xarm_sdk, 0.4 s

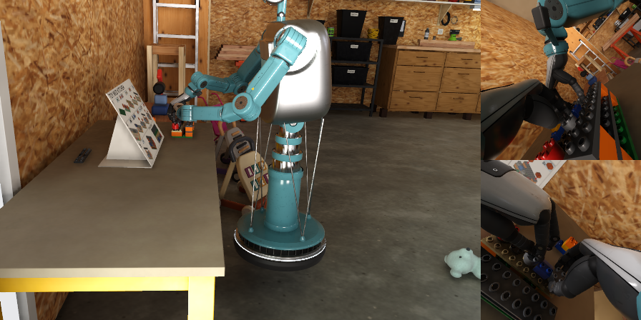R 531 -129 772, 0 0 -100, 100 -3 0, 27, tips 15 26 124, 22 67 125, 4 67 125. L 532 -67 784, 26 -61 -75, -28 70 -66, 0, tips 14 -46 122, 22 -52 126, 4 -52 125. Base. Camera 413 1877 1223, -10 -95 -31, -100 8 5
right.set_servo_cartesian([531.3, -129.3, 771.7, -179.9, 0.0, 88.6])
right.set_gripper_position(236)
right.move_thumb(15.0, 25.5, 124.3)
right.move_index(21.5, 67.1, 125.5)
right.move_middle(3.7, 67.1, 125.2)
left.set_servo_cartesian([531.9, -67.4, 784.0, -138.6, 0.8, -157.5])
left.set_gripper_position(0)
left.move_thumb(14.0, -46.2, 122.4)
left.move_index(22.2, -52.0, 126.1)
left.move_middle(3.7, -52.2, 125.5)
base.move(0.0, 0.0, 0.0)

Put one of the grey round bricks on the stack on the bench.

right.set_servo_cartesian([532.9, -130.5, 773.3, -179.7, -0.1, 88.5])
right.set_gripper_position(76)
right.move_thumb(18.1, 54.3, 113.7)
right.move_index(20.2, 48.3, 118.8)
right.move_middle(4.2, 57.2, 121.4)
left.set_servo_cartesian([529.5, -67.7, 768.7, -140.0, 0.1, -157.7])
left.move_thumb(15.9, -47.7, 121.9)
left.move_index(21.0, -45.3, 123.7)
left.move_middle(4.2, -46.8, 124.4)
base.move(0.1, -0.1, 0.0)
